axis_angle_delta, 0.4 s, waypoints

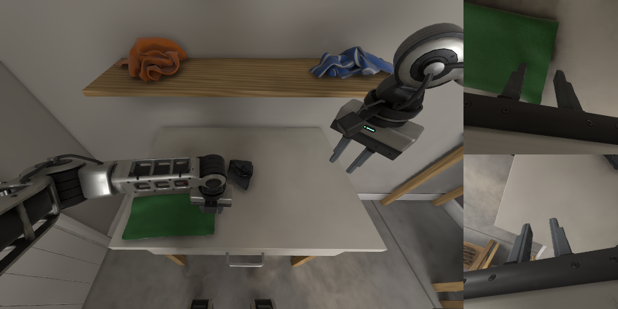R 345 -246 1061, 0 0 -100, 78 63 0, 27. L 336 64 831, 0 10 -99, -1 -99 -10, 42. Base. Head 0 49. Camera 118 0 1344, 66 0 -75, 0 -100 0

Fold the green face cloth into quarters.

right position: 0.0 0.0 0.0
left position: 0.0 0.0 -1.2; rotation: -0.90 -0.30 -0.31 0.1
base: 0.0 0.0 0.0
